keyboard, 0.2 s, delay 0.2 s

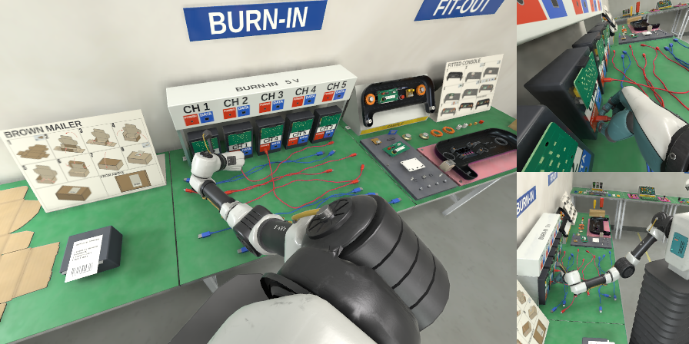R -92 640 630, -11 70 71, 99 1 14, 1, tips 10 38 122, 15 64 126, 6 45 63, -10 43 56, -22 42 51. Base. Head -49 49. Camera 688, 1 76 65, 100 -2 0

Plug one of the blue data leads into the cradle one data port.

> d1 r16 s22 k2 q4 z11 index 0 -2 -1 middle 0 2 2 ring -1 1 3 little 1 -4 2
